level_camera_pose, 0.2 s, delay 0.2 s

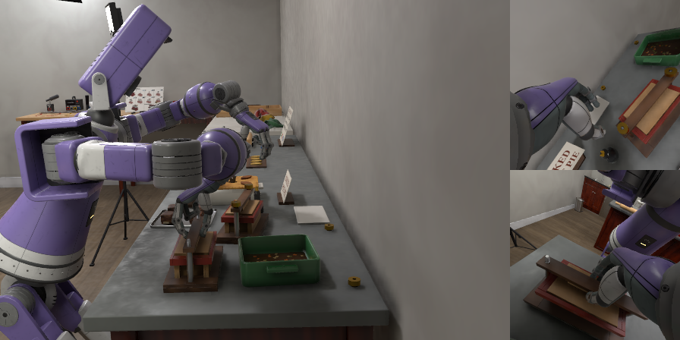R -156 392 1180, 3 98 -21, -100 2 -4, 23, tips 15 28 124, 23 66 125, 6 66 125, -10 43 56. L -7 280 1595, -1 100 -1, -89 0 46, 40, tips 15 -19 124, 24 -75 125, 6 -75 125, -10 -40 66. Base. Camera 490, -1 20 98, 100 3 0
R461598545503598479400502496023t500500500i500500500m500500500r500500500 L498570649499600499411500546040t500500500i500500500m500500500r500500500 B500500500

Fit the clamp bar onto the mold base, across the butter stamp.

R461595545503598479400502497031t500495500i500505500m500505500r500499502 L508576643499600499403499525046t500503500i500497500m500497500
